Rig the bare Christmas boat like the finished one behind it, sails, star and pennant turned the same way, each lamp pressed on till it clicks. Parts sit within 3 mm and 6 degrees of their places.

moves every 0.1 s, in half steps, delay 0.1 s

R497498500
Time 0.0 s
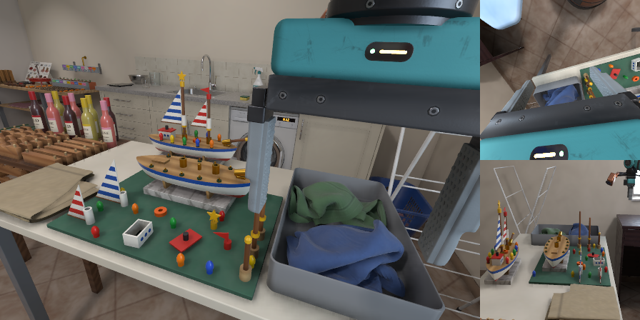C523 R519528284500600500407500538110

B504497500
B515491500
R500498500 B529482500
B540476500
B544474500
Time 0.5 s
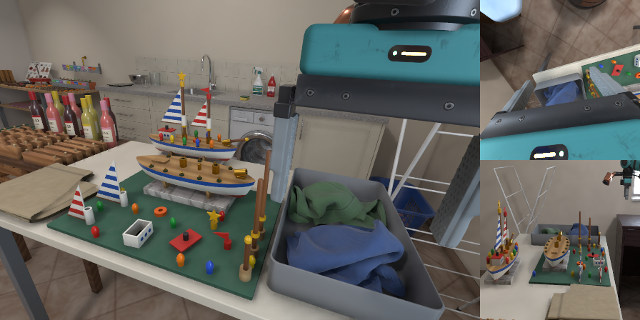C523 R527528290500600500407500538110

B540476499
B529482499
B514491500
hold
hold
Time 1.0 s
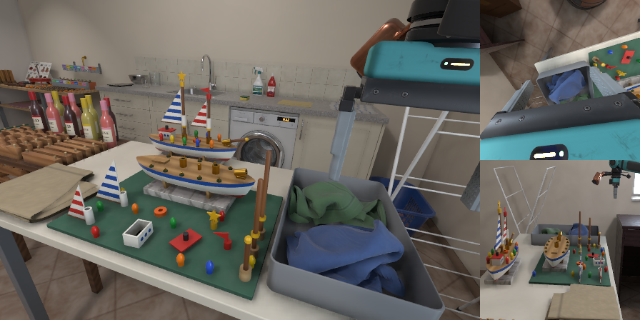C523 R541528300500600500408500538110

hold
hold
hold
hold
R486494505500500500460
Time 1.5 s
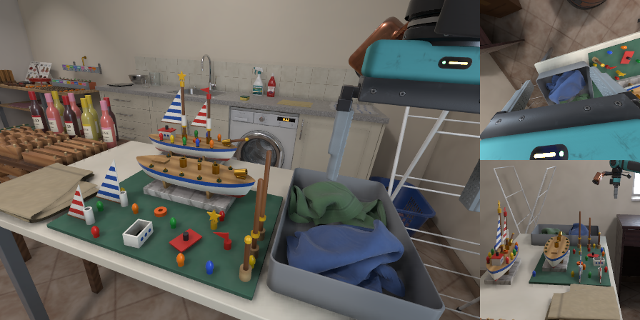C523 R541528300500600500408500538110

R472496513500500500460
R443512527500500500460
R420532539500500500460
R405550550500500500468
R402560552
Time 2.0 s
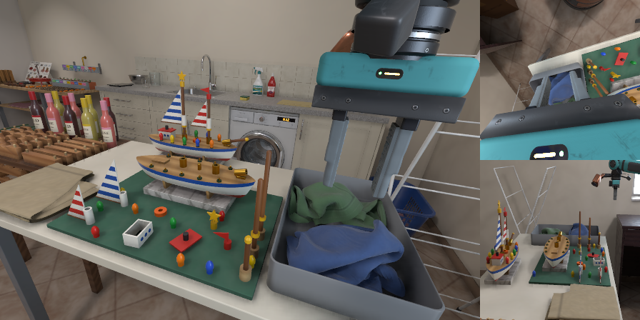C523 R530532306500600499408500538029

R405570553
R406574551
R407576553
R410580553
R415582553
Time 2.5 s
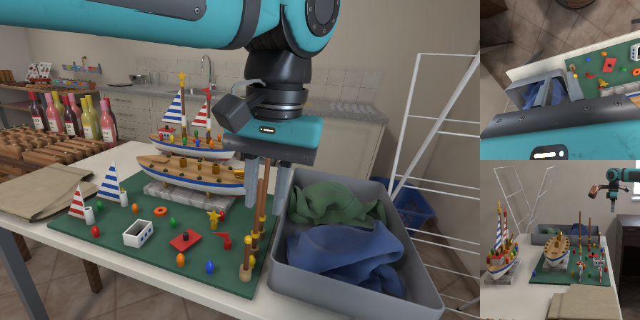C523 R509549318500600499408500538028

R420586554
R426590554
R433596554
R445602553502500499500
R458608551
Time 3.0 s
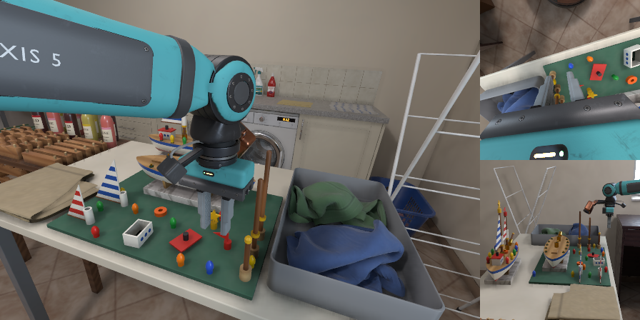C523 R492570331500600499408500538028

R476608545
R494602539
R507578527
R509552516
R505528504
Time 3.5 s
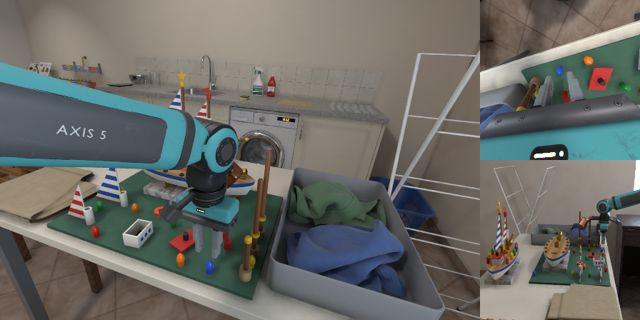C523 R489593340500600499408501538028

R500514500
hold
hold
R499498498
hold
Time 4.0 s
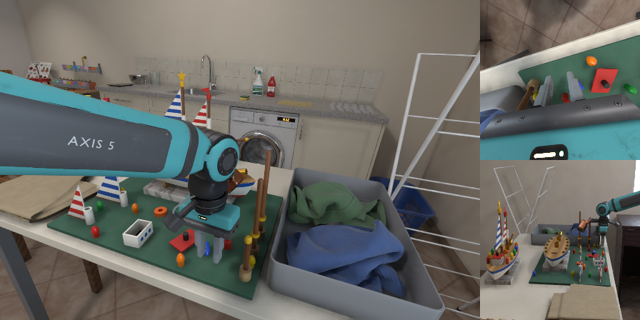C523 R489596341500600500408500538028

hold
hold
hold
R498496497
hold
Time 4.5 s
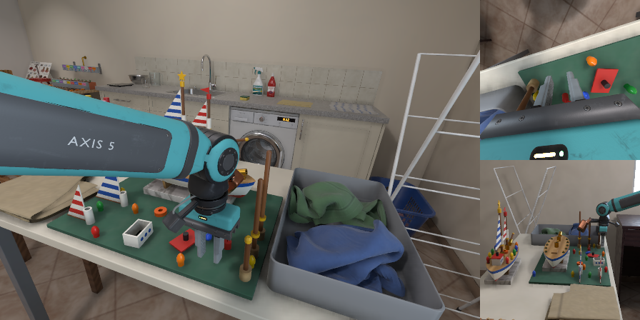C523 R489596341500600500408500538028

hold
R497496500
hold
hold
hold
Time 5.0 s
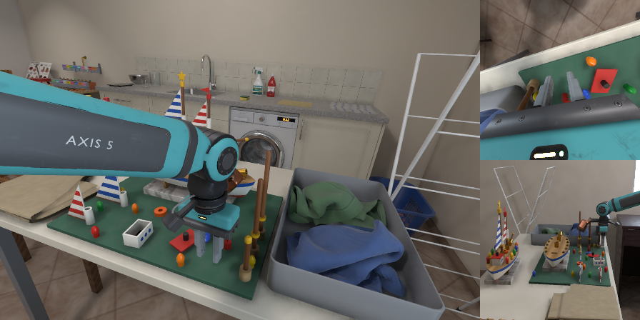C523 R489596341500600500408500538028

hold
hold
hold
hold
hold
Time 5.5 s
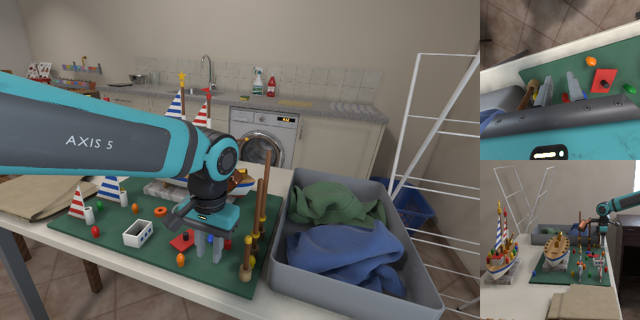C523 R489596341500600500408500538028

R499496498
R493486500500498500500
R482476503501494502500
R457470512501486502500
R431472518502480499500
R421488521500478500500
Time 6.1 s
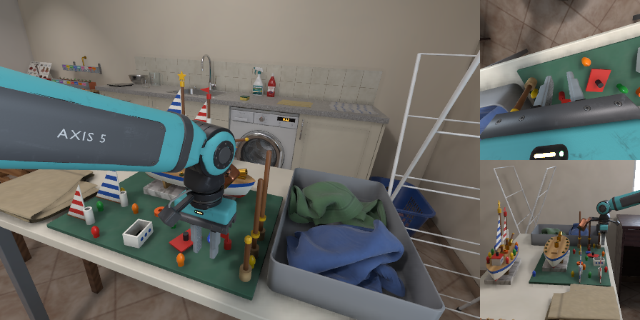C523 R486593342500600500406500535028

R425506520500480500500
R452522513501486502500
R475526506
R494518499
R499510498
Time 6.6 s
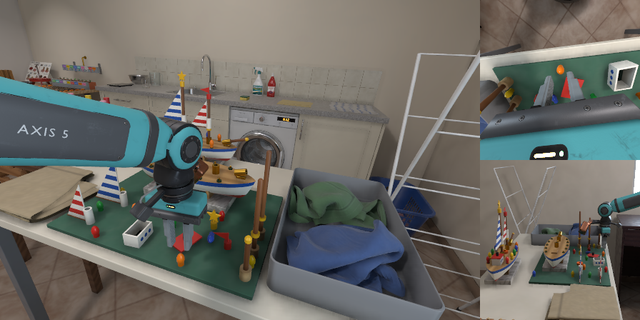C523 R472594345500600500402500521028

R499504498
hold
hold
hold
R499514498
R499530498
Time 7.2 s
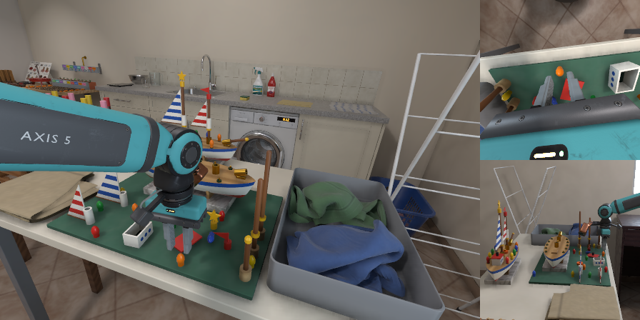C523 R472596345500600501402500522028

R500540500
R500536500
R499526498
R499516498
R499506498
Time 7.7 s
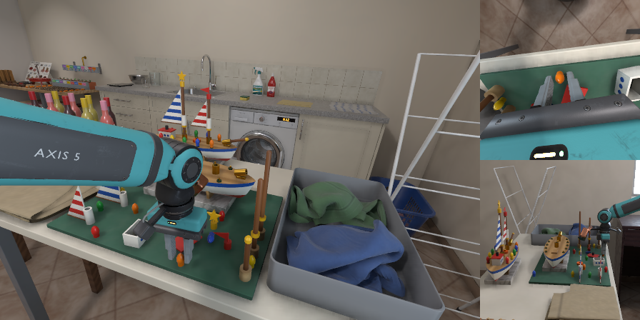C523 R472604346500600501402499522028

R499504498
hold
R499500498499500498472
hold
hold
